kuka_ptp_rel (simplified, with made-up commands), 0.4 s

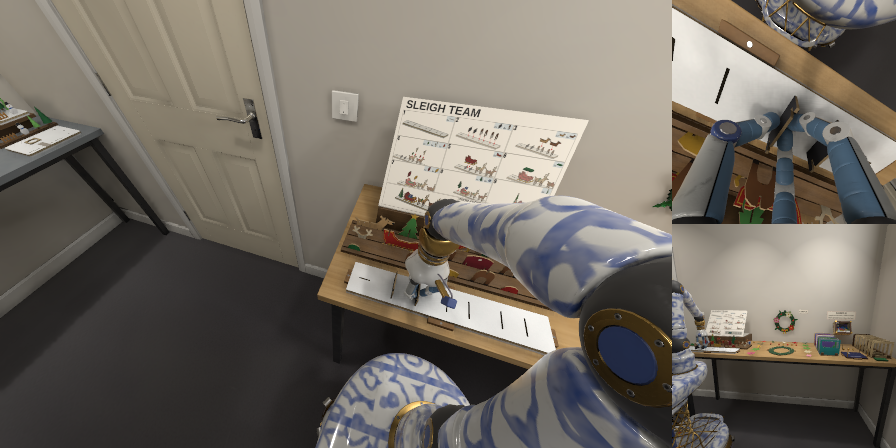R joints 4 0 18 131 -2 49 -72, 353 62 40, -1 -3 -100, 4 100 -3, 8, tips 0 -14 147, 9 6 146, -9 7 146. Torso joints 402. Base. Head 16 48. Camera 16 174 605, 65 19 -74, 28 -96 0

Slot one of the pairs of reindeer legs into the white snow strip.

PTP_REL {A1 0.05, A2 -1.15, A3 -0.11, A4 -0.97, A5 0.51, A6 2.08, A7 -0.06}
GRIP(15.1)
SET_thumb({thumb_x 0.0, thumb_y 1.1, thumb_z -0.1})
SET_middle({middle_x 0.1, middle_y -1.0, middle_z -0.1})
